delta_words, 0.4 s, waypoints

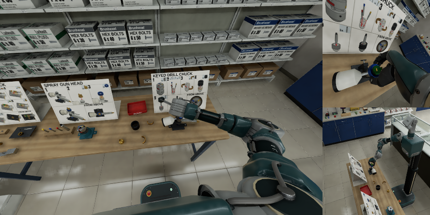R 117 565 380, 0 100 0, 55 0 83, 42, tips 15 19 125, 24 75 126, 6 75 126, -10 40 66, -22 39 60. Base. Head -8 52. Camera 710, 0 79 61, 100 0 0

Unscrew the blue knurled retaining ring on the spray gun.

R up 1 ccw 2 close 19t504541484i498481495m500480492r500500497l501500497 B500500500
